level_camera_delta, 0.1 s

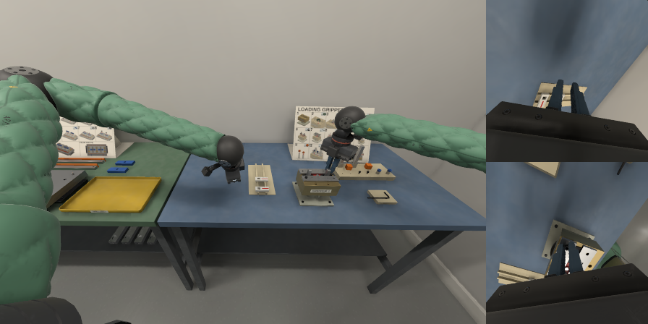R 360 413 528, 0 100 -1, 57 -1 -82, 9. L -41 426 501, 0 87 50, -19 -49 85, 15. Base. Camera 541, 0 58 81, 100 0 0

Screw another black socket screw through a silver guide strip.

R500499500500552499492 L500500500500500500500 B500500500
